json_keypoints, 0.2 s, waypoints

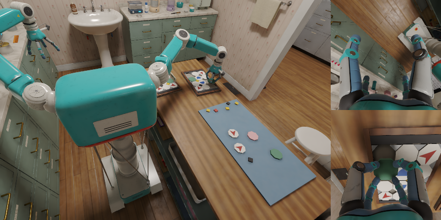R 139 -755 64, 0 1 -100, 77 63 1, 43, tips 0 -27 123, 29 0 123, 0 29 123, -30 0 123. L 499 282 274, 0 0 -100, 0 -100 0, 126, tips 0 73 123, 73 0 123, 0 -73 123, -73 0 123. Base. Camera -598 10 768, 60 -32 -74, -41 -91 6
{"right": {"points": [139.2, -756.7, 184.5, 114.5, -775.4, 64.3, 163.3, -735.3, 64.7], "thumb": [0.0, -27.2, 122.7], "index": [29.3, 0.0, 123.3], "middle": [0.0, 29.5, 123.2], "ring": [-29.7, 0.0, 123.2]}, "left": {"points": [498.8, 282.5, 393.6, 498.6, 209.3, 273.6, 498.6, 355.4, 273.5], "thumb": [0.0, 72.7, 123.1], "index": [72.8, 0.0, 123.1], "middle": [0.0, -72.8, 123.1], "ring": [-72.8, 0.0, 123.1]}, "base": [0.0, 0.0, 0.000]}

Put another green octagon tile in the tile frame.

{"right": {"points": [165.7, -761.4, 172.3, 146.7, -775.5, 52.2, 183.8, -744.5, 52.4], "thumb": [0.0, -5.2, 111.8], "index": [-3.7, 0.0, 105.3], "middle": [0.0, -2.6, 106.2], "ring": [2.3, 0.0, 106.2]}, "left": {"points": [498.6, 282.4, 393.6, 498.5, 209.3, 273.6, 498.5, 355.4, 273.6]}, "base": [0.2, 0.0, 0.000]}
